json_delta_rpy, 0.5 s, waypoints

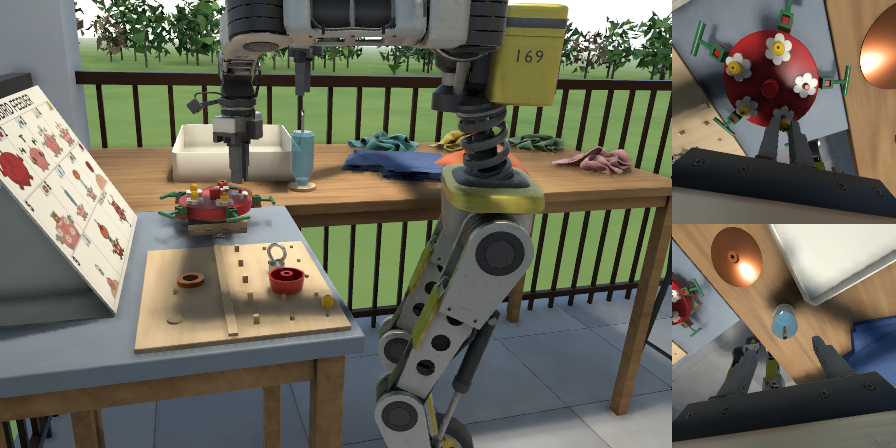R 368 -258 1047, 0 0 -100, 0 -100 0, 76. L 445 38 901, 0 0 -100, -23 -97 0, 14. Base. Camera 157 1058 1163, 9 -94 -32, -99 -10 3

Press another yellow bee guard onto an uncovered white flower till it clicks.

{"right": {"position": {"x": -0.1, "y": 0.0, "z": -0.2}, "rotation": {"roll": 0.0, "pitch": 0.1, "yaw": 0.0}}, "left": {"position": {"x": 0.2, "y": 0.6, "z": -18.2}, "rotation": {"roll": 0.0, "pitch": -0.1, "yaw": 0.0}, "grip": 0.00}, "base": {"forward": -0.1, "left": 0.0, "turn_left": 0.0}}
